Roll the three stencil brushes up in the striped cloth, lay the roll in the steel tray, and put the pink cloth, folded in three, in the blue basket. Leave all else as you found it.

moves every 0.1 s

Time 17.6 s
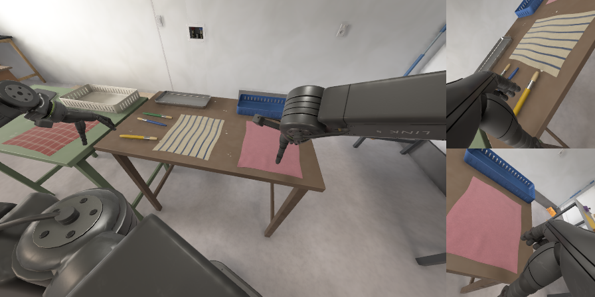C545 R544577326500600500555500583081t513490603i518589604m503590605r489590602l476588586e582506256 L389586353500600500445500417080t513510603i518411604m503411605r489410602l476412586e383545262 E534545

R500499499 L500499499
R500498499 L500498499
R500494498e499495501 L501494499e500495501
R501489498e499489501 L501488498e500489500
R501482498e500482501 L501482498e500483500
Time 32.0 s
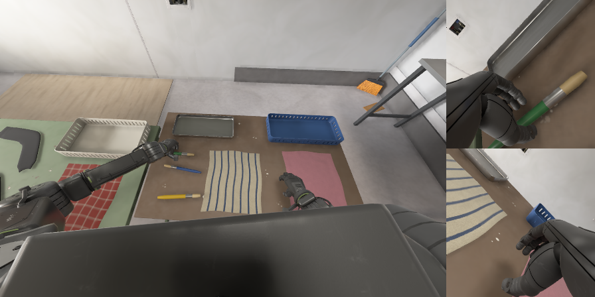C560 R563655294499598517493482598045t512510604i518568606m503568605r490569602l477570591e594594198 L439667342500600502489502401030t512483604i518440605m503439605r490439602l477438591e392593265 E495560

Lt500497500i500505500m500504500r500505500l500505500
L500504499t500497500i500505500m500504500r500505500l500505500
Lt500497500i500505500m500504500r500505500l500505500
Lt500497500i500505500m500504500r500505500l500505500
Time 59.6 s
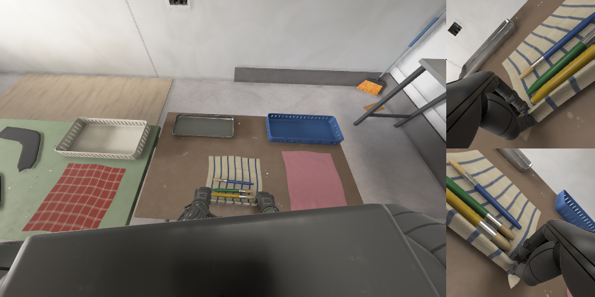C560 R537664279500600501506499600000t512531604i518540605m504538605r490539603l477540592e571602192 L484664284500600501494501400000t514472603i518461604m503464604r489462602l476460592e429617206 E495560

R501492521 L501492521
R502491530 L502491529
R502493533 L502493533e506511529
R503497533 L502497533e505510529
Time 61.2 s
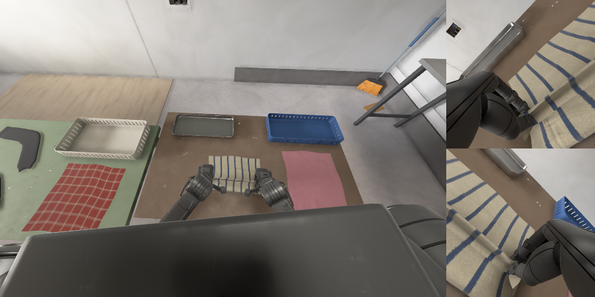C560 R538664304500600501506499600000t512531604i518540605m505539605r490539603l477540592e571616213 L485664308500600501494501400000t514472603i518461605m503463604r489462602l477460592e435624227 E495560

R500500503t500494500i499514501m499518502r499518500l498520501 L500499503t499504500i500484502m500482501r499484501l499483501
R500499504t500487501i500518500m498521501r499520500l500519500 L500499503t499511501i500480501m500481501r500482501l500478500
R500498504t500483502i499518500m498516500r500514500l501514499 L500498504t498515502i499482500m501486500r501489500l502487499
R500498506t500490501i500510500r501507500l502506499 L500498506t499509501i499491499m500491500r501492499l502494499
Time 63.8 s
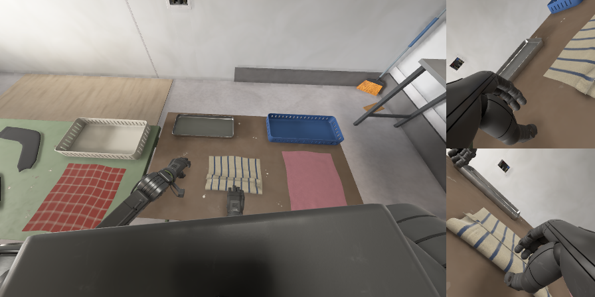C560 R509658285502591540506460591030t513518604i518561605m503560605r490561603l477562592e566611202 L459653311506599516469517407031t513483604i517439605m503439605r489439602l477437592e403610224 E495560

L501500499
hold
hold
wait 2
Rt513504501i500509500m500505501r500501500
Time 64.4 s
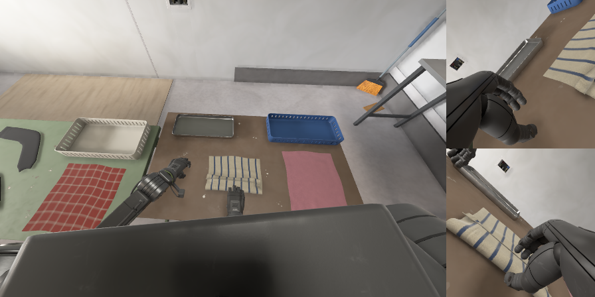C560 R509658285502591540506460591030t513518604i518561605m503560605r490561603l477562592e567611202 L459653311506599516469517407031t513483604i517439605m503439605r489439602l477437592e403610224 E495560

Rt534522494i501528497m500522503r499510501l499504500
Rt542539481i503544488m500543498r498528499l496513498
Rt529551467i504546478m501552487r497545491l492527491
Rt498552462i503528482m501540483r496548479l492533483
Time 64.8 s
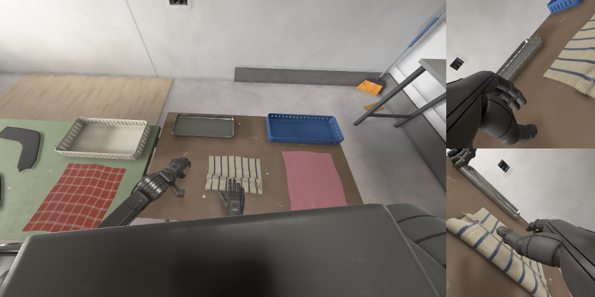C560 R509658285502591540506460591036t560563581i521611591m503611601r487600599l471583587e567611202 L459653311506599516469517407031t513483604i517439605m503439605r489439602l477437592e403610224 E495560

Rt488534475i502514488l494524484
Rt490516487i501506494m500509492l498511491
Rt495504497m500505495r500504495l499506494
R501502499m500505495r500502497
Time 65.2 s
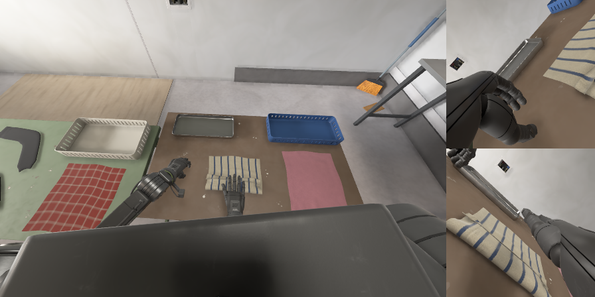C560 R509658285502591540506460591023t547587562i523620582m504626589r485621584l467602573e567611202 L459653311506599516469517407031t513483604i517439605m503439605r489439602l477437592e403610224 E495560

R501509497m500503496
R501519494
R501531490500501500500m500502497r500502498
R501539488m500502497
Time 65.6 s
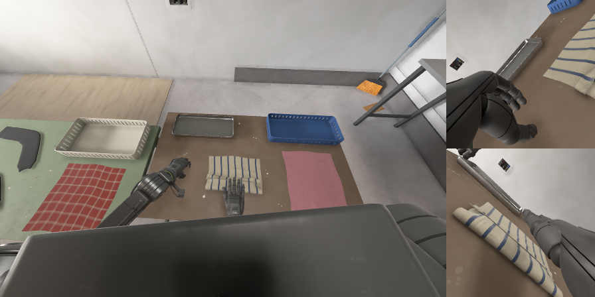C560 R509665283503591540506459591024t546587562i523620582m504627588r485621583l467603572e567612203 L459653311506599516469517407031t513483604i517439605m503439605r489439602l477437592e403610224 E495560

R501539488r500502497
R501534490
R501528494500500500500
R501523500r500501499
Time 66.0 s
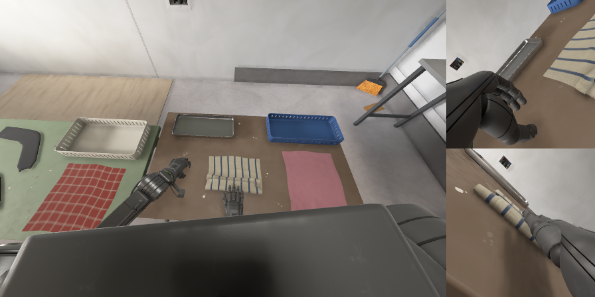C560 R509677280503591541507459591023t546587562i523620582m504627589r485620584l467603572e565613205 L459653311506599516469517407031t513483604i517439605m503439605r489439602l477437592e403610224 E495560

R502515515r500502498
R503507530r500502497
R504504541r500501498
R503502546m500502497e499514529
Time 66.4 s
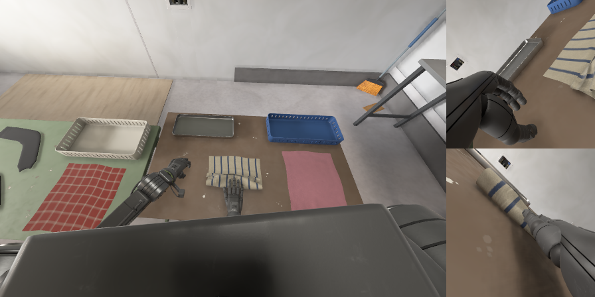C560 R510680290503591542507458590025t546587562i523621581m503629585r485623581l467604571e564617211 L459653311506599516469517407031t513483604i517439605m503439605r489439602l477437592e403610224 E495560

R504501547m500502497e503514535
R504500547e503513535
R504500546m500502497r500501498
R504500544m500502497
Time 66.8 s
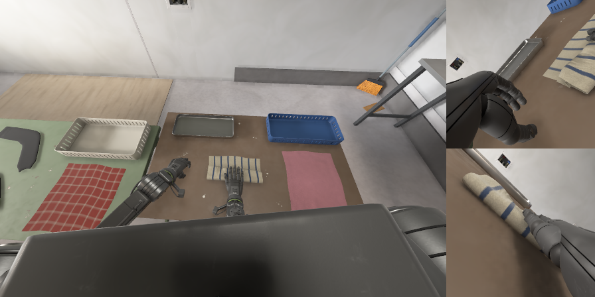C560 R511680306503591541507459591024t546588561i523621581m503629586r485622582l467604571e564621222 L459653311506599516469517407031t513483604i517439605m503439605r489439602l477437592e402610224 E495560

R503493532t500499501m500502498r499501497e501506523
R502487516t500499502r499501498e505502512
R500485490r500501499e508497495
R498488467e508493479
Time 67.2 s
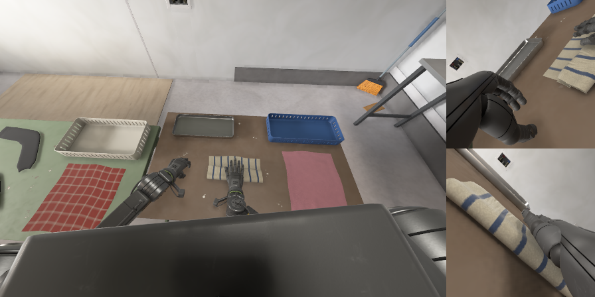C560 R511676309503591540507459591026t547587563i523620581m503631584r485621583l467603571e565622226 L459653311506599516469517407031t513483604i517439605m503439605r489439602l477437592e403610224 E495560

R497495452t500500499m500499501
R496501450r500501498
R498510465m500499501
R499515485m500499501
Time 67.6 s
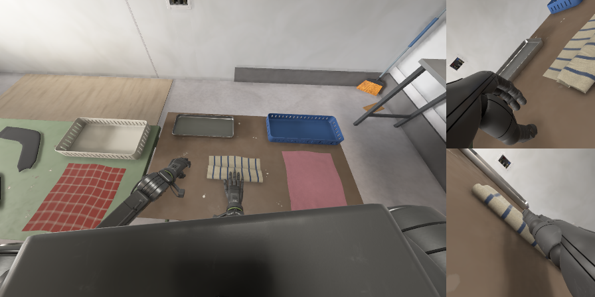C560 R510677295503591541507459591025t546587562i523620581m503630585r485621583l467603571e567619217 L459653311506599516469517407031t513483604i517439605m503439605r489439602l477437592e403610224 E495560

R501514511t499501500r500501499
R502508530r500502498e498508524
R504503542t500501500r500501498e499509531
R504501546r500501499e498509532
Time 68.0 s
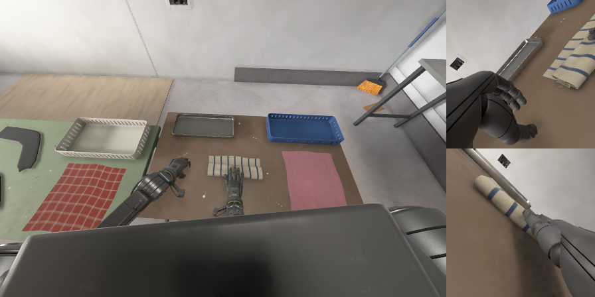C560 R511679305503591542507458591025t546588562i523622580m503630585r485623581l467604571e566621223 L459653311506599516469517407031t513483604i517439605m503439605r489439602l477437592e403610224 E495560

R504500547r500500499l500499501e496508531
R504500547t501499501
R504500546r500499500
R504499544t501498502r500499502
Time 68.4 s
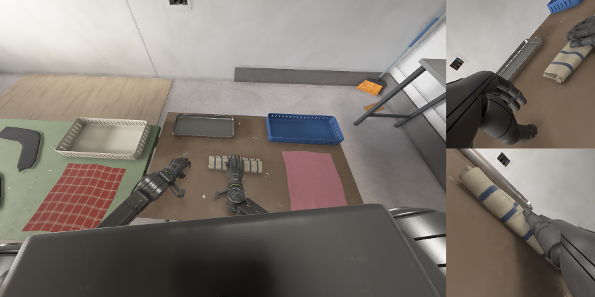C560 R512679321503591541507459591024t547588561i523620581m503629585r485623580l467603572e564623234 L459653311506599516469517407031t513483604i517439605m503439605r489439602l477437592e403610224 E495560

R503493532
R502487516t500499502
R500486490r500500499
R498488467t499500500
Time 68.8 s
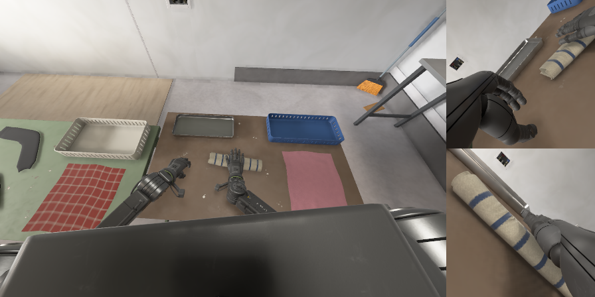C560 R512676324503591540507460591026t547587563i523620581m503629585r485621583l467603572e564624237 L459653311506599516469517407031t513483604i517439605m503439605r489439602l477437592e403610223 E495560

R497494451t499501499e509494468
R497498449r500501499
R498501464r500502498
Rr500501498
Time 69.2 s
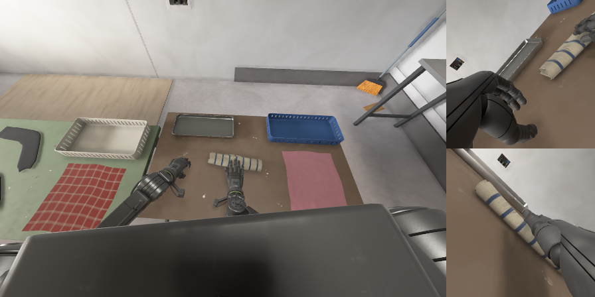C560 R511675310503591541507459591025t547587562i523620581m503629585r485622582l467603572e566622227 L459653311506599516469517407031t513483604i517439605m503439605r489439602l477437592e402610224 E495560

Rr500502498
Rr500500499
hold
R501497500r500499501 L503500500t500503500i500497500m500496500r500496500l500497500
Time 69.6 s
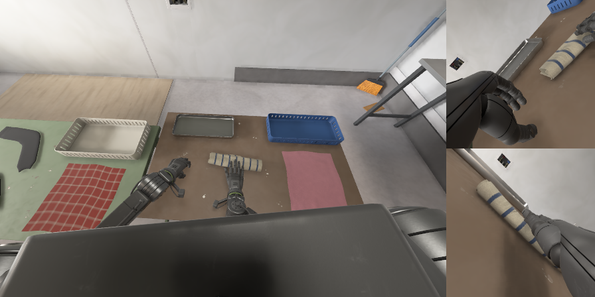C560 R511675309503591541507459591025t547587562i523620581m503629585r485622581l467603572e567622226 L459653311506599516469517407031t513483604i517439605m503439605r489439602l477437592e403610224 E495560

R502486501 L511500505499500501500t500509500i500491500m500491500r500491500l500492500
R507473504499500500500 L522501511498500501500t500514500i500486500m500486500r500487500l500489500
R520467515492499500500e520497507 L536502520497500501500t500517500i500484500m500484500r500484500l500487498
R534467528484497501500e532496524 L548503526496500502500t500517500i500485500m500484500r500486500l500488496
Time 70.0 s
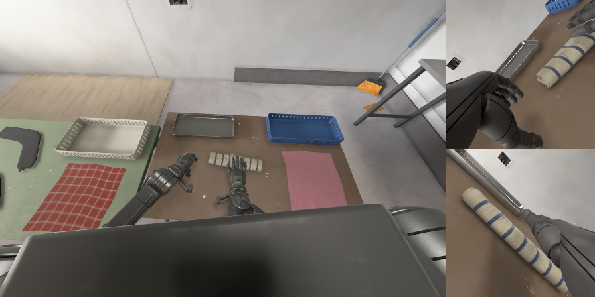C560 R515667312503593536506464593025t547587562i523620581m503629585r485621582l467603572e570621226 L468654316505599514469514406064t513499605i517422605m503422606r489423602l477423591e409614229 E495560

R545470538477494501500e541494541 L556504530495500502500t500511500r500490500l500491496
R548473541475493501500e543491551 L559504531494500502500i500495500r500494500l500494497
R541478535479493501500 L557504530494500502500
R531483526484495501500 L553503528495500501500
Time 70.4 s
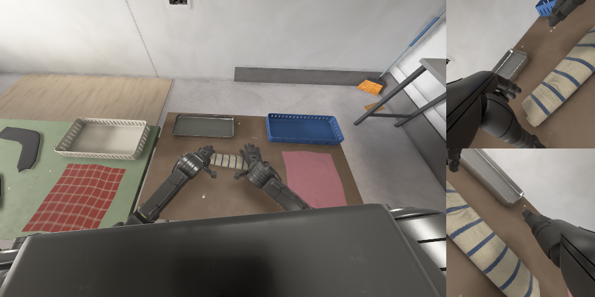C560 R530658324500600510499490600025t547587562i523620582m503629586r485621582l467603572e583618241 L487656326502600506468506405080t513507604i517414605m503415605r489415602l477417588e426622243 E495560

R518489513490497500500 L543501522497500501500e534501538
R508494505 L531500515498500501500e519496533
R501498500499500500500 L517500508e507496522
hold
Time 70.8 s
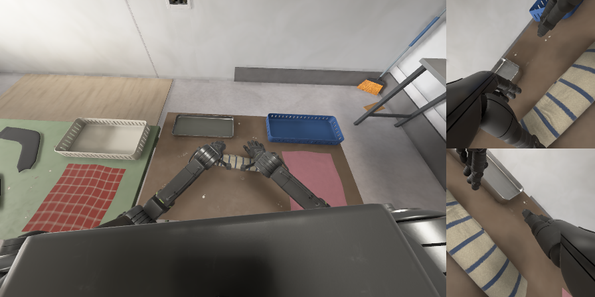C560 R533656326500600504498496600025t547587562i523620582m503629586r485621582l467603572e587616246 L497657331500600503468503405079t513507604i517415605m503415605r489415602l477417588e436621255 E495560

hold
hold
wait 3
R499499498 L498499499
hold
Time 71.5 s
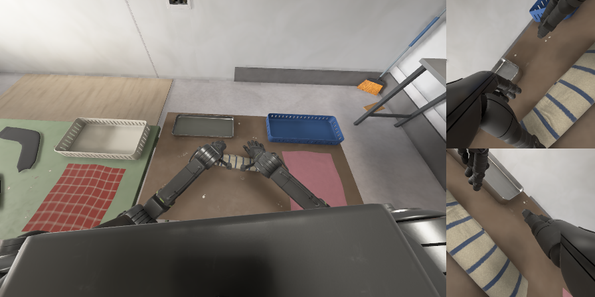C560 R533656326500600504498496600025t547587562i523620582m503629586r485621582l467603572e587617246 L497657332501600504468504405079t513507604i517415605m503415605r489415602l477417588e436621255 E495560

hold
hold
hold
Rt503498501i500499502
Rt516484510i498492509m500494506r500499502
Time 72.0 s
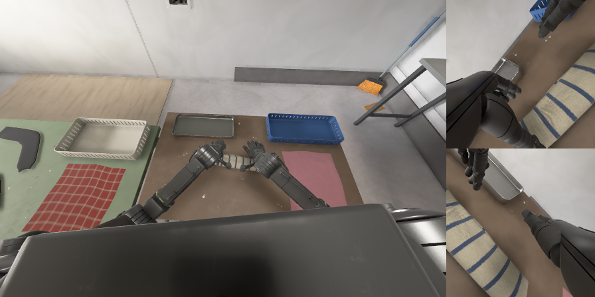C560 R533656326500600504498496600025t549586563i523620582m503629586r485621582l467603572e587617246 L497656332501600504468504405079t513507604i517415605m503415605r489415602l477417588e436621255 E495560

Rt518460525i497485514m500484513r501491508l501498503
Rt499436537i496478517m500470517r502485513l504494507
Rt463425533i497478514m500470513r503478514l507489511
Rt451440518i498483509r503483510l508488510
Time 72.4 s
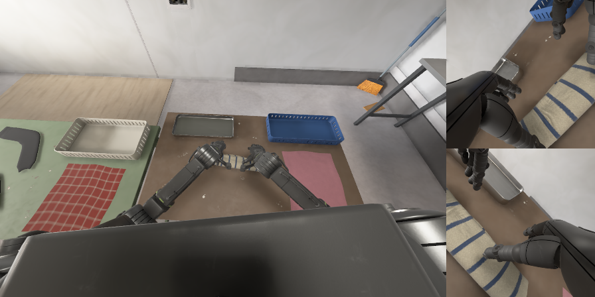C560 R533656326500600504498496600069t542514605i518595602m503596604r488602597l472595580e587617246 L497656332501600504468504405079t513507604i517415605m503415605r489415602l477417588e436621255 E495560

Rt466465503i499491504m500490502r502485507
Rt486483497r501491504
Rt492494498l501498502
R499507498t494502500i500495501m500494500r500493500l501496503 L500507498500501500500t500498501i500499500
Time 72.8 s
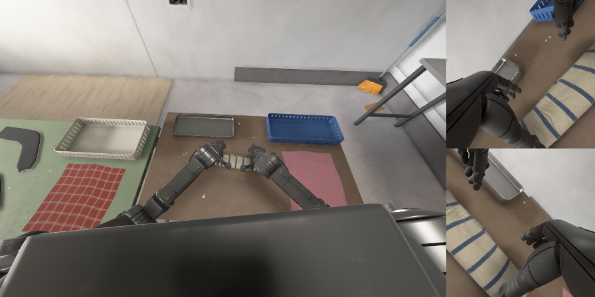C560 R533656326500600504498496600081t515491604i518589604m503590605r489591602l476588585e587617246 L497657332501600504468504405079t513507604i517415605m503415605r489415602l477417588e436621255 E495560

R499520497500501500500t496509502m500497500r500494500 L500520498500502500500t500493502i500502501m500502500
R499531496500502500500t499503501i500499500r500499500l501499501 L500531498t500499501i500499500m501500500
R499534497i500501499m500498500r500499500l500499501 L499534498t500494501i500502500m500502500
R499527498 L499527499t500488501i500505501m500503500
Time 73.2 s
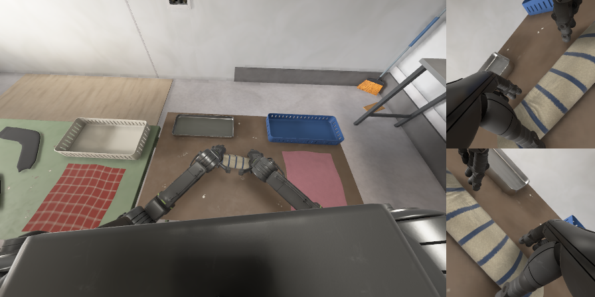C560 R533667325500600504500496600077t513495605i517582606m503586605r489586602l477585587e584618244 L497667331501600503467503406072t513502606i517417606m503416605r489415602l477416588e436622254 E495560

L499515499t500485501i500506501m500504500
Lt500507498i500496499m500498500
Lt500514498i501492498
Lt500515498
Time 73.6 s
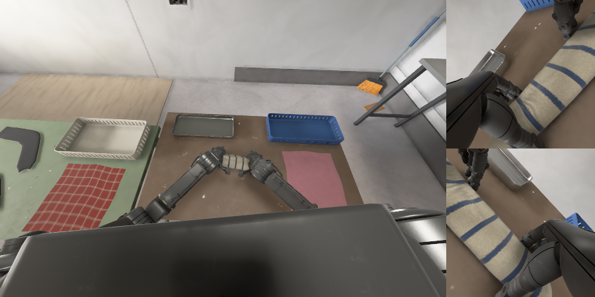C560 R533669325500600504500496600076t513494605i517581607m504585605r489585602l476585588e583618244 L497669331501600503467503406074t513504605i518418606m503416605r489415602l477416588e437622254 E495560

L500500499t500510498
Lt500504499i500498499
Lt500499500
L500499499t500497501
R500500499 Lt500497501
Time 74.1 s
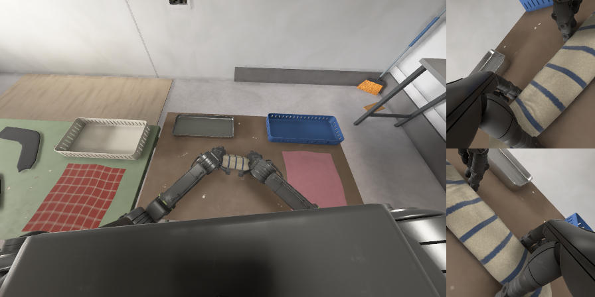C560 R533669325500600504500496600076t513494605i517581607m504585605r489585602l476585588e583618244 L497669331501600503467503406078t513508604i518419607m503415605r489415602l477416588e437622253 E495560

L500499499
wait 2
Rt500504500i500501499m500495500r500495500l500497501 Lt500495500i500499499m500505500r500505500l500505502
Rt500510500i500496499m500489500r500489500l501493503 Lt500489500i500505499m500511500r500510500l500510504
Rt500511500i500495499m500488500r500488500 Lt500489500m500512500r500511500l500512503
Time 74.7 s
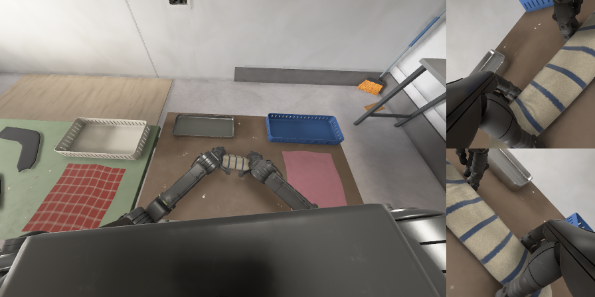C560 R533669325500600504500496600068t513499605i517579607m504580605r490580602l477581589e583618244 L497669331501600503467503406068t513501605i518421607m503420605r489420602l477423591e437622253 E495560

Rt500509499m500488500r500488500l500493503 Lt500490500i500504499m500512500r500511500l499512501
Rt500510500i500494499m500488500r500488500l500489502 Lt500489500i500506499m500512500r500511500l499509499
Rt500511500i500491499m500490500r500493500l500486501 Lt500489500i500509500m500510500r500511500
Rt500510500i500491500m500495500r500495500 Lt500490500i500509500m500505500r500505500l500499499
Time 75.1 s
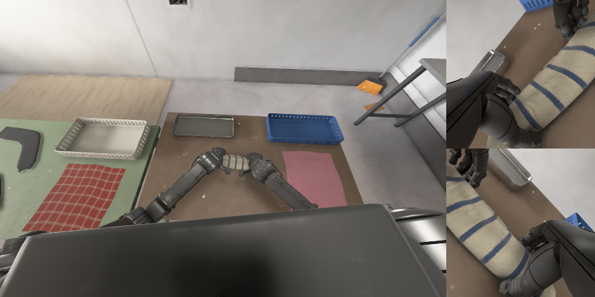C560 R533669325500600504500496600049t513507605i517571606m503567606r490565602l477568592e583618244 L497669331501600503467503406049t513493605i517429606m503432606r489434603l477437592e437622254 E495560

Rt500501500i501500500m500499500r500499500l500498499 Lt500501500i500503500m500501499
Rt500509499i500497500m500497499r500499500l500501500 Lt500492499m500503498r500501500
Rt501517497i500492499m500495498r500498500l500499500 Lt501484498i500507499m500505499r500503500l500501500
Rt501522496i500488498m500493498r500497500 Lt501478496i500510498m500507499l500502500
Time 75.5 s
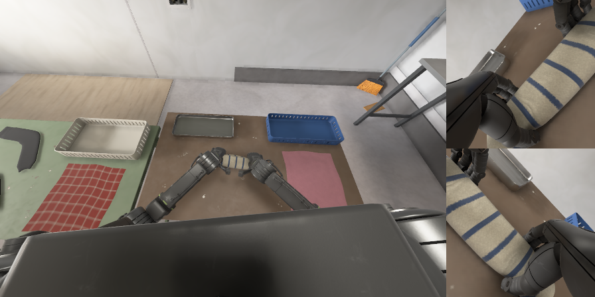C560 R533669325500600504500496600040t513513604i517568605m503563605r490563602l477565592e583618244 L497669331501600503467503406042t512488605i517432606m503436605r489436603l477435592e437622254 E495560

Rt501521496i500487499m500493499r500496500l500496500 Lt502479496i500512498m500508499r500504500l500504500
R499492499t501515496i500490498m500492499r500494500l500494500 L500492499t501484496i500511498m500509499r500507500l500507500
R499478499t500506499i500494499m500494500r500493500l500493500 L500479499t500494499i500506500r500507500l500507500
R498463502t500502500i500495499r500494500l500494500e506497509 L498465502t500498500i500504500m500504500r500506500l500506500
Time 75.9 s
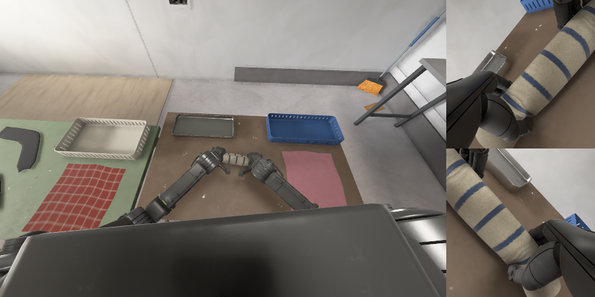C560 R533667325500600504500496600019t513527602i518560605m503557605r490557602l477558592e584618244 L497667331501600503467503406017t513473602i517442604m503444604r489444603l477442592e437622253 E495560

R495453507t500499501i500497500m500496500e503498516 L495454506t500500501i500503500m500504500r500505500l500505500
R487455518501499500500t500499501m500496500r500497500l500497500e494501527 L488455516501500499500t500500501l500504500
R478466532502498500500t499499501 L479465529502499499500t500501500i500502500m500503500r500503499l500503500
R470480544503497500500t499499500r500498500l500498500 L470480540503498499500m500503500r500503499l500503500
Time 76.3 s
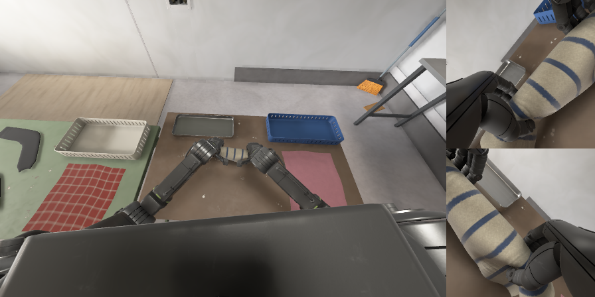C560 R529652331500600505499495600020t513523604i517558605m503554605r490552602l477554592e582618252 L494652337501600505467505406019t513477604i517443605m503447605r489449602l477447592e434620259 E495560

R466491551504497500500m500497499r500498500l500498500 L465491547503497499500
R464497553504497500500r500498500 L463496550504496499500t499500500
R464499553505497500500m500498500 L463498550504496499500i500499500
R465499553505497501500t500500501 L463499550504497499500
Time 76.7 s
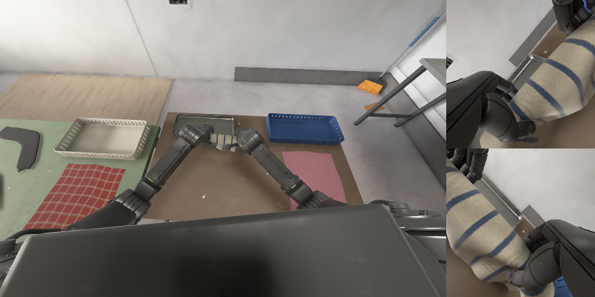C560 R518650349500600508495492600021t513522604i517557605m503553605r490550602l477552592e570619266 L482650353502600508471509405019t513478604i517444605m503448605r489451602l477449592e431616266 E495560

R465499553505497501500i500500501e465488544 L463499549504497499500
R465499553504496501500e471480549 L464499549505497499500t500499500
R465499553504497501500i500499500m500498499r500499500l500498500e469476549 L464499550505496499500
R466500553505497500500t500502500i500498500m500497500r500498500e464474545 L465501550505497499500
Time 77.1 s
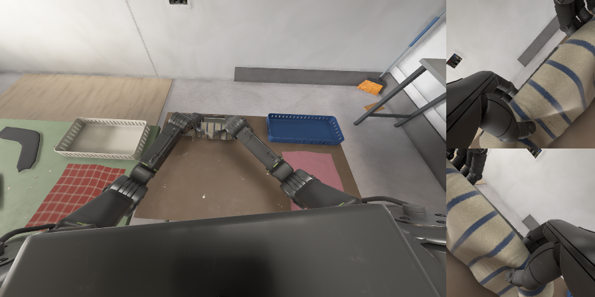C560 R505650368499599513491487599021t513521605i517557605m503553605r490550602l476551592e559614282 L469650371503599513474513404020t513479604i517443605m503448605r489451602l477449592e429610276 E495560

R467503553505497501500 L466503549504497499500t500499500
R473509546504497501500t500503499l500499500 L472509542504497499500
R482516534i500498500m500497499r500498500l500498500 L482516531
R492517520 L491517519
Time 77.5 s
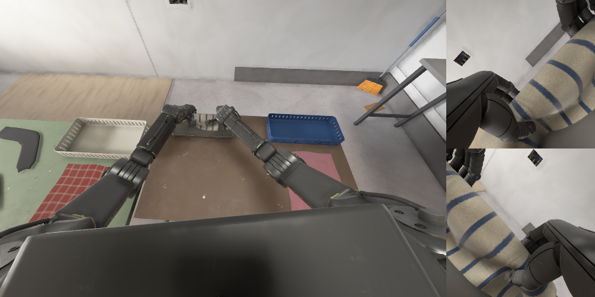C560 R496653385498599517488483598020t513521605i517556606m503552606r490548602l476549592e545604294 L460653387505598517478517404020t513479604i517443605m503448605r489451602l477449592e432602286 E495560

R498512508
R501505501501500500500
L501500498
hold
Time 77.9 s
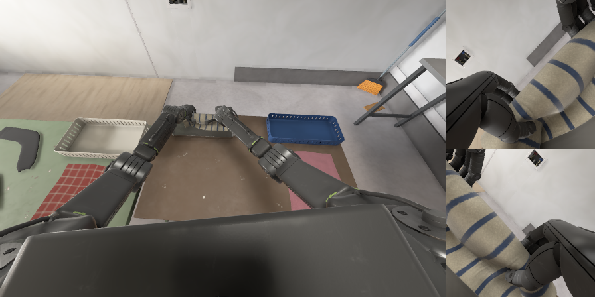C560 R495656387498598517488482598020t513521605i517555606m503551606r490547602l476548592e542602296 L459656389504598517478518404020t513479604i517443605m503448605r489451602l477449592e434601288 E495560

hold
hold
hold
R502499499
hold
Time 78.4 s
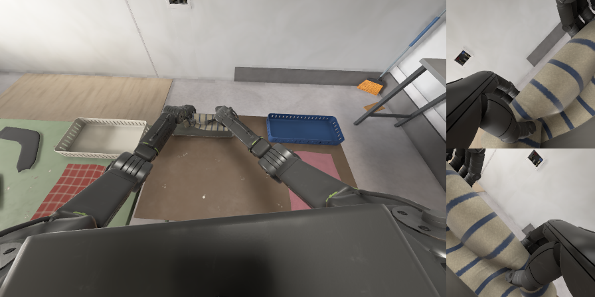C560 R495656387498598517488482598020t513521605i517555606m503551606r490547602l476548592e542602296 L459656389504598517478518404020t513479604i517443605m503448605r489451602l477449592e434601288 E495560

hold
hold
R501507498 L500507498499499501500
R500515497499499500500e494494505 L500515496
R500521493e496495504 L500520492498499501500
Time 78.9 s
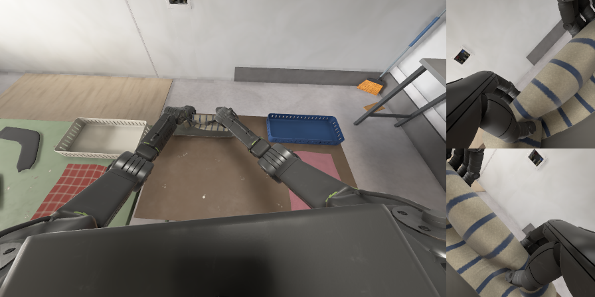C560 R495659387498598517488483598020t513521605i517555606m503551606r490547602l476548592e541602296 L458659389503599517479517404020t513479604i517443605m503448605r489451602l477449592e435600289 E495560

R500520490499499500500e499499501 L500520488
R501517486 L500517485
R501513485 L500514484
R500508488 L500508488
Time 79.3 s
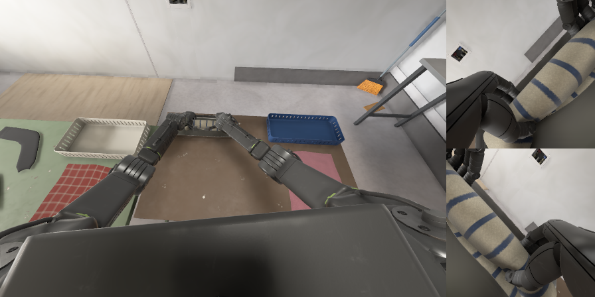C560 R495665383498599516487484598020t513521605i517555606m503551606r490547602l476548592e542603295 L458665385503599515479516404020t513479604i517443605m503448605r489451602l477449592e435603286 E495560

hold
hold
hold
hold
